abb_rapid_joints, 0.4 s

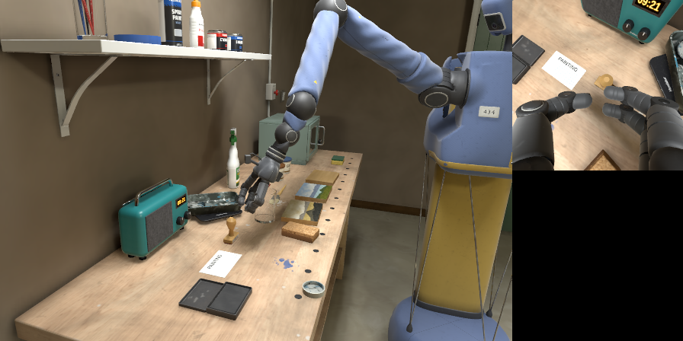R joints -42 133 -3 94 -32 -3 -85, 781 -806 111, 32 -39 -86, -84 -53 -8, 16, tips 0 -20 158, 15 19 160, -15 19 160. Torso joints 738. Camera 1749 -439 547, -91 -31 -29, -33 94 2
MoveAbsJ [-42.0,133.4,-3.3,94.1,-31.7,-3.2,-85.2], vmax, fine, tool0;
g_MoveTo 16.2;
Set_thumb [0.0,-20.1,158.5];
Set_index [15.2,18.5,160.2];
Set_middle [-15.2,18.7,159.8];
Set_torso [737.8];

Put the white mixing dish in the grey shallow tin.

MoveAbsJ [-45.2,133.5,2.2,96.8,-25.8,-11.0,-98.8], vmax, fine, tool0;
g_MoveTo 16.1;
Set_thumb [0.0,-20.3,158.6];
Set_index [15.2,18.6,160.1];
Set_middle [-15.2,18.9,159.7];
